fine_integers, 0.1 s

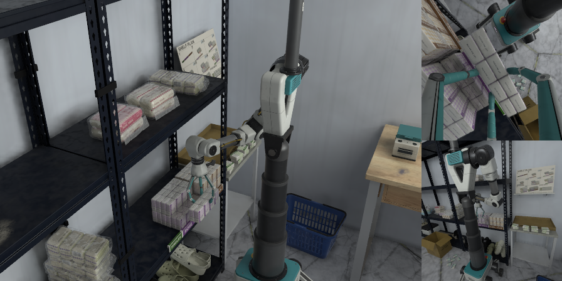R 313 123 811, -9 0 -100, -51 86 5, 65, tips 0 -36 198, 36 23 201, -32 18 199. Base. Camera -544 1660 2117, 41 -77 -49, -89 -46 0
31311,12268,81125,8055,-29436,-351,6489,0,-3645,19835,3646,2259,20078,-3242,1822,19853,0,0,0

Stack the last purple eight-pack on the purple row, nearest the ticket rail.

38203,13143,80974,8061,-29499,-469,4989,0,-2578,19674,1473,589,19574,-2169,1721,19661,1,11,1
